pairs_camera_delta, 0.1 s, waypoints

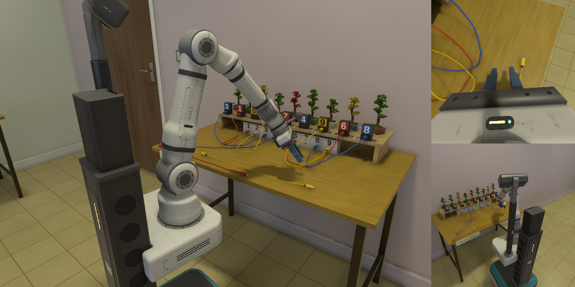R 324 54 1137, 58 80 13, -28 36 -89, 26. Base. Camera 568, -4 -93 -36

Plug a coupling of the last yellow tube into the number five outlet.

position x=+14 y=+44 z=-55 rotation rx=+0.2 ry=+11.1 rz=+4.2 | base forward=+1 left=+0 turn_left=+0.0
